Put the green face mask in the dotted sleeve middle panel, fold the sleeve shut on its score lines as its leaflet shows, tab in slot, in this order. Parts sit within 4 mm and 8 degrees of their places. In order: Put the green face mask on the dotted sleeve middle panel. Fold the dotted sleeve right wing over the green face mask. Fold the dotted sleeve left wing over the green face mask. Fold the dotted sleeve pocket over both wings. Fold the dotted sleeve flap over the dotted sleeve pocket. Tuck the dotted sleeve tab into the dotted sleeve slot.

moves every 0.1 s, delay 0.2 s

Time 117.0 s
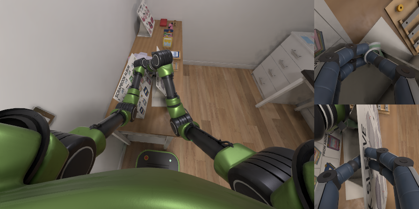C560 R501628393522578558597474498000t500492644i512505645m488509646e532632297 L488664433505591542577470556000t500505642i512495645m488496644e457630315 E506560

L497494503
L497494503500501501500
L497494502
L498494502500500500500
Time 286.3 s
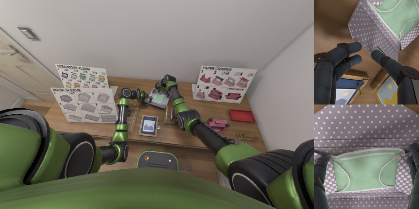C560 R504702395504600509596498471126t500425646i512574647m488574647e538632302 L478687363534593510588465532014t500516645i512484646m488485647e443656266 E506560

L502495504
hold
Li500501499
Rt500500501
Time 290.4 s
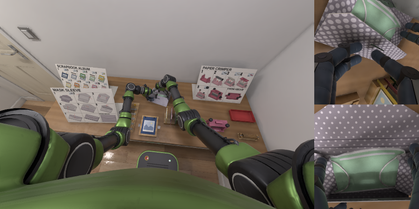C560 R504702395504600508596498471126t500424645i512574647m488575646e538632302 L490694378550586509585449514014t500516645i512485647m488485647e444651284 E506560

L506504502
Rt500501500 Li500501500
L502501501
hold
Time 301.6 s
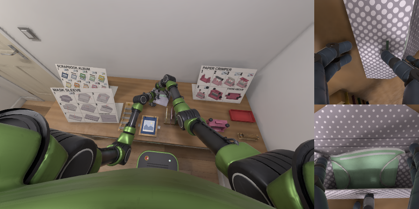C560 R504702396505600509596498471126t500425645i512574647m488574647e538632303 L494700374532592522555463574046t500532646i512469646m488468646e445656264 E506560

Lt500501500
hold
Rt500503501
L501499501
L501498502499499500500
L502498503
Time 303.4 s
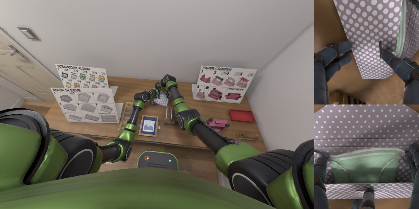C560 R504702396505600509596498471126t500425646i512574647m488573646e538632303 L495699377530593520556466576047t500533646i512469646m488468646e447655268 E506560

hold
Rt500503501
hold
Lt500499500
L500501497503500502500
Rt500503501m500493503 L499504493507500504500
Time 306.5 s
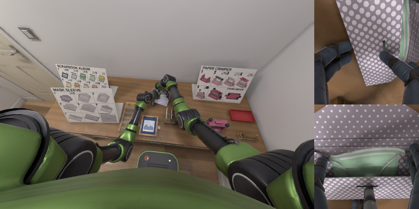C560 R504702396505600509596498471126t500425646i512574647m488574647e538632303 L495701377521595522559470575044t500529644i512469646m488468646e448655269 E506560

Lt500505501i500499501
Lt500500501m500501500
Lt500494500i500504500m500503500
Rm500496501 Lt500489498i500507499m500506499
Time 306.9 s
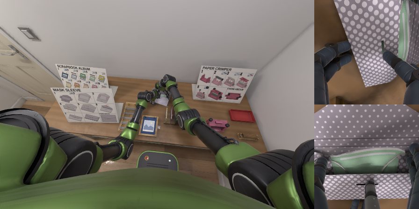C560 R504702396505600509596498471126t500425646i512574647m488574647e538632303 L495701377519596519560473575051t500536645i512467646m488468646e448655271 E506560

Lt500488497i500509499m500507499
Lt500494498i500506499m500504499
Lt500497500i500507500m500503500
Lt500499501i500506500m500500501
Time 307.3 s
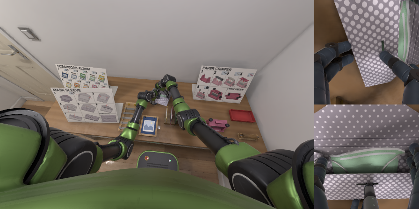C560 R504702396505600509596498471126t500425646i512574647m488574647e538632303 L495701377519596519560473575040t500528644i512468646m488473646e448655271 E506560

Lt500500501i500505500
Li500504500m500499500
Rm500496502 Lt500501500m500499500
Li500503500m500498500
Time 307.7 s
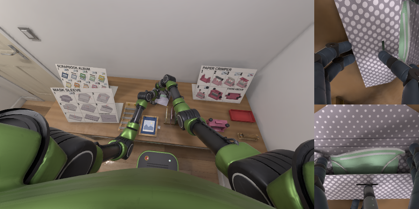C560 R504702396505600509596498471126t500425646i512574647m488574646e538632303 L495701377519596519560473575039t500528645i512468646m488474646e448655271 E506560

Rt500502501 Lt500502500
hold
Li500502500
hold
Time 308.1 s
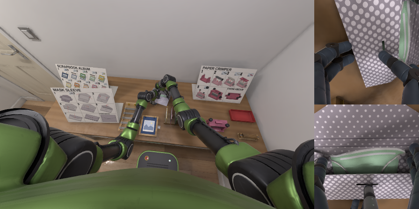C560 R504702396505600509596498471126t500425646i512574647m488574647e538632303 L495701377519596519560473575040t500528645i512469646m488473646e448655271 E506560

Lm500499500
Rt500501500 L501501502
L501501503
L502500504
L502500505t500502501
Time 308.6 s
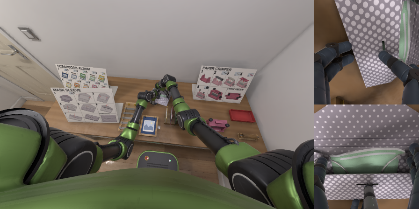C560 R504702396505600509596498471126t500425645i512574647m488574647e538632303 L495701377519596519560473575041t500528645i512468646m488472646e448655271 E506560

L502500505
L502500505
Rt500502501 L502500504t500502500
L502501504
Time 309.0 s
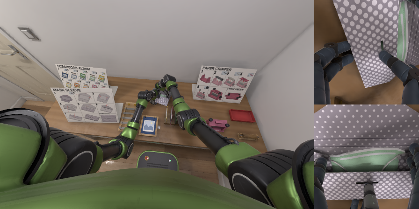C560 R504702396505600509596498471126t500425645i512574647m488574647e538632303 L496701378519596519560474576043t500529645i512466646m488472646e449654272 E506560

hold
hold
Rm500496501
hold
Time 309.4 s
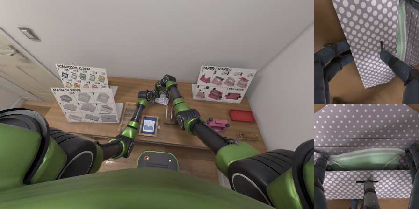C560 R504702396505600509596498471126t500425645i512574647m488574647e538632303 L496701379519596519560474576045t500530645i512466646m488471646e449654273 E506560

R501507496499500501500t500502501
hold
hold
R501507496
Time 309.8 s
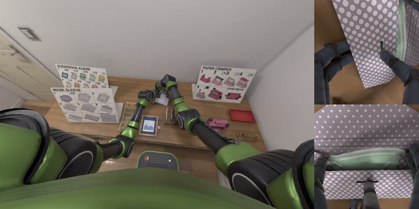C560 R504702396505600508596498471126t500425645i512574647m488574646e538632303 L496701379519596519560474576045t500531645i512466646m488471646e449654273 E506560

hold
hold
Rm500496502
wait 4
L497500502504501498500
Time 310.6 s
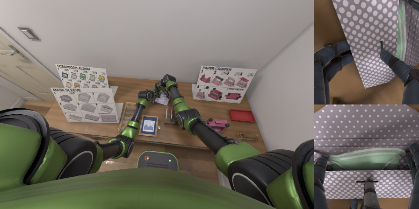C560 R504702396505600508596498471126t500425645i512574647m488574646e538631303 L496701379519596519560474576045t500531645i512466646m488471646e449654273 E506560

L493499502507501497500
L489499503509500496500
L486498504510500496500
Rm500496502 L485499505508499496500
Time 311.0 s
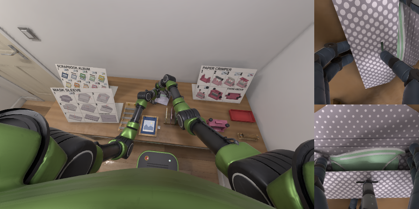C560 R504702396505600508596498471126t500425645i512574647m488574647e537631303 L495701379521595522560470574044t500531645i512467646m488471646e448654272 E506560

Rt500503502 L485499505506498497500
L484499506504497498500
L485499506503498498500
L489499505502498499500
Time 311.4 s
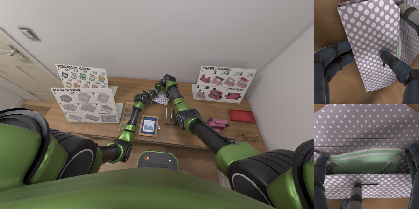C560 R504702396505600508596498471126t500425646i512574647m488574647e538631303 L491701381524592530557462572044t500531645i512467646m488471646e446655268 E506560

hold
Rt500502500
L499499501501500500500
hold
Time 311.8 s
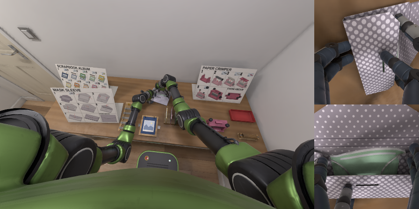C560 R504702396504600508596498471126t500425646i512574647m488574647e538631303 L487700382524592532555460573044t500531645i512468646m488471646e446656267 E506560

hold
hold
Rm500495501 L498501498t500494499i500507500m500504500
L496502495t500486496i500514498m500511498
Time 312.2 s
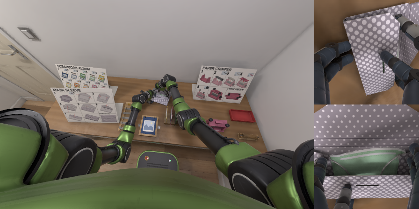C560 R504702396505600508596498471126t500425645i512574647m488574647e538631303 L487700382524591532555460573044t500531645i512468646m488471646e445656266 E506560

L495502495t500478492i500520495m500517495
L495501496t500480492i500519495m500516495
L495500498t500483494i500520494m500515496
Rm500495502 L496499499i500518495m500511497
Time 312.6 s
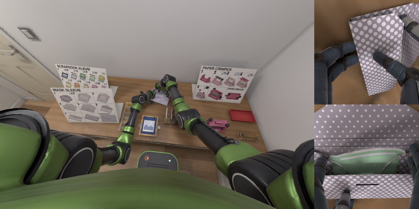C560 R504702396504600508596498471126t500425645i512574647m488574646e538631303 L486701380524592532555460573017t500515640i512477645m488483644e445656265 E506560

L496500499t500493499i500516495m500509498
L497499499t500497501i500513496m500507499
L498499500t500502503i500508498m500502501
Lt500515508i500495504m500490506
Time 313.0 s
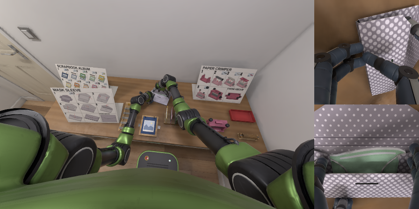C560 R504702396505600508596498471126t500425645i512574647m488574646e538631303 L485702379524592532555460573000t500502637i512488643m488494641e445656264 E506560

Rm500495503 Li500494504m500490505
Lt500516507i500493504
Lt500512505i500495502m500496501
R501500499500500500500t500502501 Lt500508503
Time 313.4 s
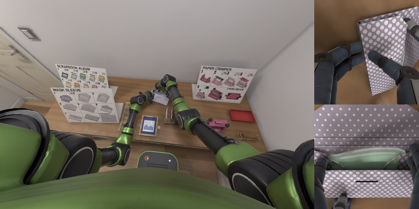C560 R504702396505600508596498471126t500425645i512574647m488574647e538631303 L484702379524591532555459573010t500513644i512485647m488486646e445656263 E506560

L500499499
Li500499500
Rm500496501 Lt500499500
Rt500502501 Lt500498500
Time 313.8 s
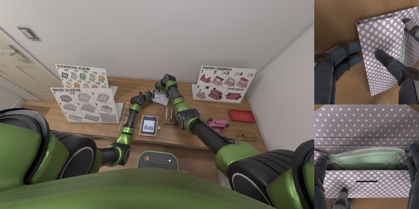C560 R504702396505600508596497471126t500425646i512574647m488573648e537631303 L484702379524591533555459573022t500522647i512482647m488484647e444656263 E506560

R500501499m500497500 Lt500497500i500501500
Rm500498500 Lt500497499
Lt500496498i500502499
Rm500499501 Li500502499
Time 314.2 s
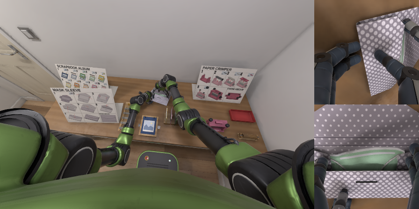C560 R504702396505600508596498471126t500426646i512574647m488572647e538631303 L484702379524591533555459573021t500521647i512482648m488484647e444656263 E506560

Rt500501501 Lt500497499i500503499
Rm500499500 L499500499t500498499
Rt500500501m500499500 Li500503499
Rt500500499m500500499 L498500498
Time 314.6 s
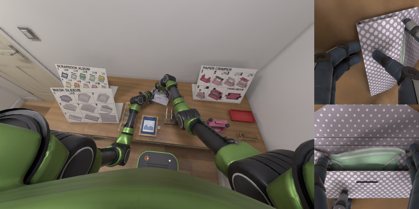C560 R504702396505600508596498471126t500426646i512574647m488572647e538631303 L484702379525591532555459573017t500518646i512483647m488484647e444656263 E506560

Rt500500499
Rm500501500 Li500502499
hold
hold
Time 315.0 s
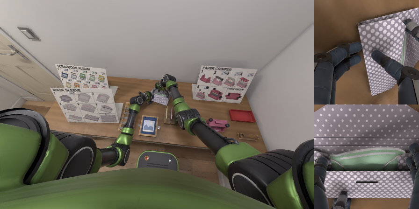C560 R504702396505600508596498471126t500426646i512574647m488573646e537631303 L483702379525591533555459573015t500517645i512484647m488484647e444656262 E506560

Lt500500501
Rt500499500m500501500
L501500500499500501500
L500500502496501503500
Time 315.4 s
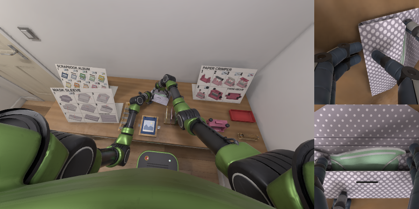C560 R504702396505600508596498471126t500426645i512574647m488573647e538631303 L483702379525591533555459573015t500517645i512485646m488484647e444656262 E506560

L500501503494502504500i500500501
L500501503495502504500t500501500i500500501
R502500498 L500502501
hold
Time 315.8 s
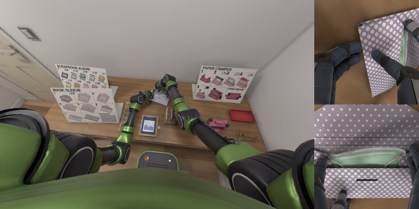C560 R504702396505600508596498471126t500425646i512574647m488574647e538631303 L483702379522593528557464574015t500516646i512484647m488484647e445656265 E506560

R503500498 Li500501499
R503500500500501500500
R504500502500503500500 Lt500501500
R503502503t500501500
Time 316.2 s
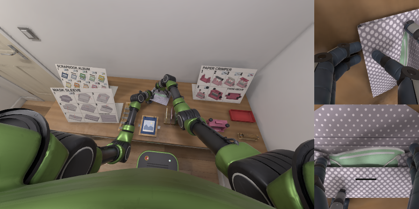C560 R505702396505600508596498470126t500424645i512574647m488574647e538632303 L483702379521594527558466574016t500517645i512484647m488484647e445656266 E506560

R502503502
R502505501
R502506500
Rm500499500
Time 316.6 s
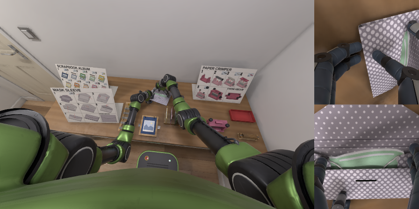C560 R505702396505600508595498468126t500425645i512574647m488575647e538631303 L483702380521594527558466574016t500518645i512484646m488484647e445656267 E506560

hold
R502505499 Lt500499500
Rt500502501m500498501
hold
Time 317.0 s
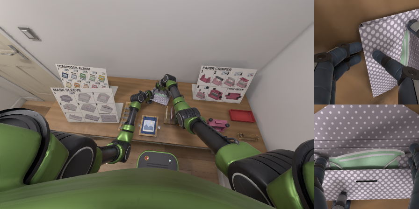C560 R505702397505600508595497468126t500424645i512574647m488576646e538630304 L483702380521594527558466574017t500518645i512484646m488484647e445656267 E506560

Rm500497501 Lt500499500
hold
Rt500503501m500496501
Lt500498500
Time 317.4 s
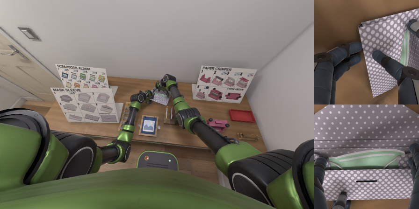C560 R505702397505600508595497468126t500424645i512574647m488576646e538630304 L483702380521594527558466574016t500518645i512484646m488484647e445656267 E506560

Rt500503502m500496502
hold
Rm500495502
Rt500504501m500495502
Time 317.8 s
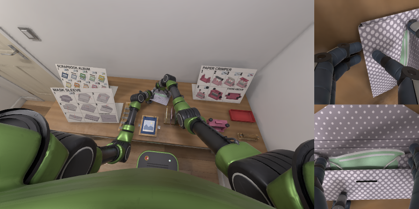C560 R505702397505600508595498468126t500424645i512574647m488575646e538630304 L483702380521594527558466574016t500517646i512484646m488484647e445656267 E506560

Rt500504501 Li500499500
hold
Rm500495503
Rm500494503
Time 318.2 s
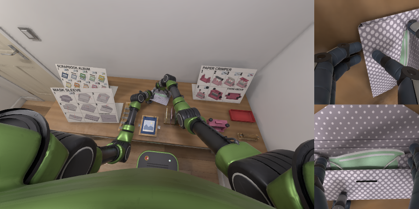C560 R505702397505600508595498468126t500424645i512574647m488575646e538630304 L483702380521594527558466574016t500517646i512484646m488484647e445656267 E506560

Li500501500
hold
hold
Rt500504502
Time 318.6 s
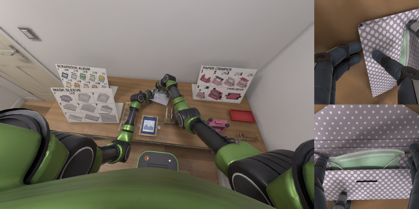C560 R505702397505600508595498468126t500425645i512574647m488575647e538630304 L483702380521594527558466574016t500517646i512484646m488484647e445656267 E506560

Rm500493502
R502506498 L501501501
R501507497 L501500502500501500500
L502500503
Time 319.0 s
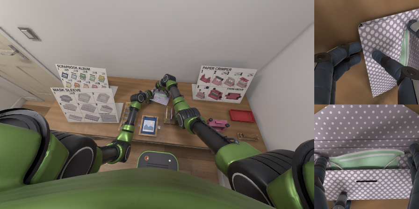C560 R505702397505600508595498468126t500425645i512574647m488574647e538630304 L483702380521594527558466574016t500517646i512484646m488484647e445656267 E506560

L502499503
L502499503
L502499503t500501500
R502507496m500496502 L502499503
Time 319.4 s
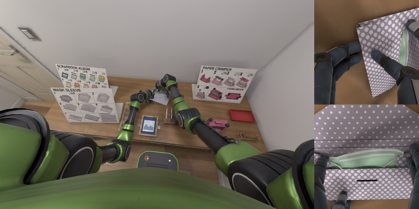C560 R505702397505600508595498468126t500425646i512574647m488573647e538631304 L484702381522594527559466573015t500516645i512483647m488484647e445655268 E506560

R503507496 L502499503
R504507496m500497501 Li500503500
R504507495m500498501 L501500502
R505507495 L501500502i500504499
